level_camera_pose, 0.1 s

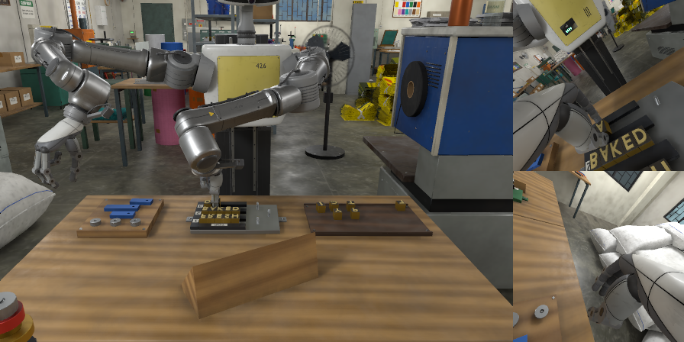R -476 345 891, 0 100 0, -69 0 -72, 29, tips 15 28 134, 25 73 135, 7 73 135, -11 44 72. L -110 435 971, 2 99 15, 5 15 -99, 9, tips 16 -33 134, 16 -68 135, 7 -48 68, -11 -47 60. Base. Camera 478, 0 34 94, 100 0 0
R381586473500600500431500428029t500500500i500500500m500500500r500500500 L473609493502599515505515401009t500500500i500500500m500500500r500500500 B500500500

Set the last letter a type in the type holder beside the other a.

Rt499500500 L472609493502600507505507400000t501486495i502515495m500501500r500501500
